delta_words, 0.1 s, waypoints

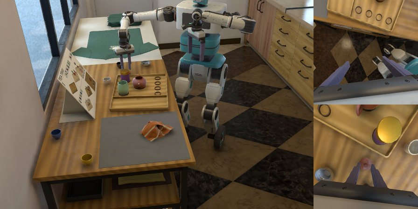R -252 1008 2090, 0 100 0, -94 0 -34, 40. L 221 836 1899, 0 100 0, -44 0 90, 128. Base. Camera 1872, -2 53 85, 100 3 0

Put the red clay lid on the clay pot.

R down 12 tipaway 0 close 29 L left 1 tipaway 0 B500500500
